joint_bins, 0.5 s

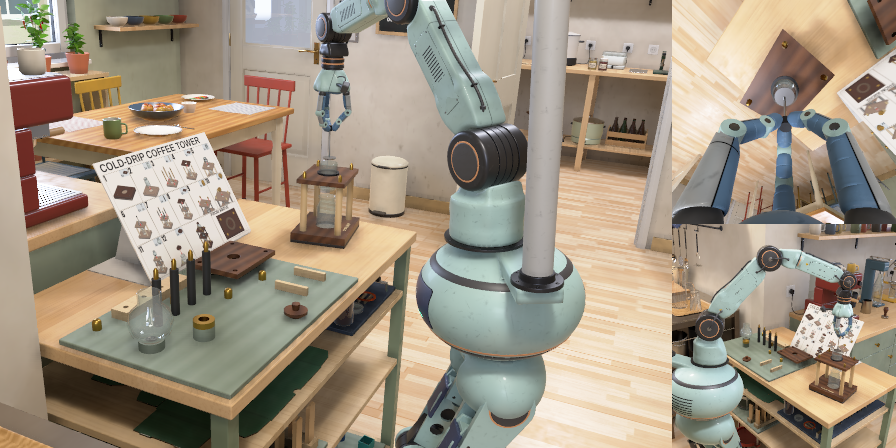R joints 58 32 75 4 70 -53, 309 -486 308, -1 0 -100, 99 -12 -1, 7, tips 0 -10 145, 12 7 145, -9 6 146. Torso joints 309. Base. Camera 262 1290 657, 1 -94 -33, -100 -3 4

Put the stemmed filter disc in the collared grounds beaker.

127 131 132 128 122 128 10 128 128 128 128 128 128 128 128 128 128 128 128 128
